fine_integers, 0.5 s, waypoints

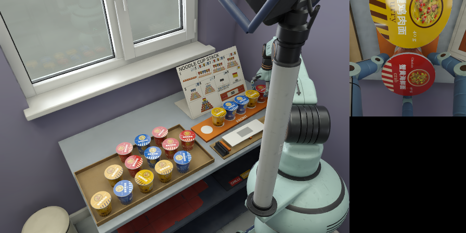R 513 -449 78, 0 -1 -100, 89 -45 0, 69, tips 0 -42 147, 38 22 146, -37 21 146. Base. Camera -333 659 1014, 65 -39 -65, -55 -84 -4
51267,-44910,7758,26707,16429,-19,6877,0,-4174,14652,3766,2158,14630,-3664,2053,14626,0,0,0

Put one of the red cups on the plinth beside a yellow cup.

51264,-44913,7733,26702,16426,-16,9350,0,-5385,14651,4710,2700,14627,-4756,2729,14643,4,35,0
